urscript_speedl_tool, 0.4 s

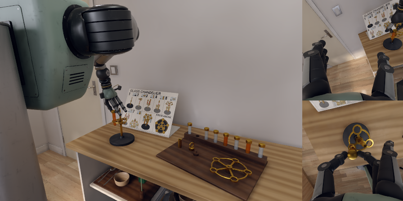R -241 339 1041, 14 98 12, 78 -4 -63, 22, tips 0 -21 145, 23 85 143, 0 19 146, -23 85 143. L -614 128 1000, 49 38 78, 66 43 -62, 126, tips 0 76 145, 23 -74 147, 0 -74 147, -23 -74 147. Base. Camera 1345, -1 26 96, 100 3 0

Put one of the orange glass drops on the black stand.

speedl(in_tool([-0.016, -0.002, 0.088, 0.00, 0.00, 0.00]), a=5) # right
rq_move(240) # right
set_thumb([0.000, 0.000, 0.000]) # right
set_index([0.000, 0.000, 0.000]) # right
set_middle([0.000, 0.000, 0.000]) # right
set_ring([0.000, 0.000, 0.000]) # right
speedl(in_tool([0.000, 0.000, 0.000, 0.00, 0.00, 0.00]), a=5) # left
rq_move(0) # left
set_thumb([0.000, 0.000, 0.000]) # left
set_index([0.000, 0.000, 0.000]) # left
set_middle([0.000, 0.000, 0.000]) # left
set_ring([0.000, 0.000, 0.000]) # left
set_base([0.000, 0.000, 0.000])
